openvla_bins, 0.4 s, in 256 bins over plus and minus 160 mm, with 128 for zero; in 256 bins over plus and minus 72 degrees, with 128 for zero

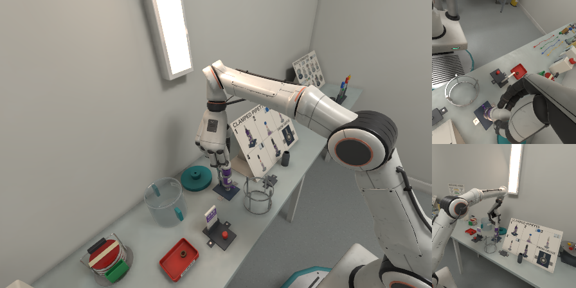R 34 45 748, 21 55 81, -33 82 -47, 26, tips 21 43 176, 33 90 177, 9 90 177, -14 57 93, -30 56 84. Base. Camera 702, -9 -79 -60

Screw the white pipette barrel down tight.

128 128 128 128 128 128 12 133 171 109 126 107 121 127 108 118 129 128 123 128 129 123 128 128 128
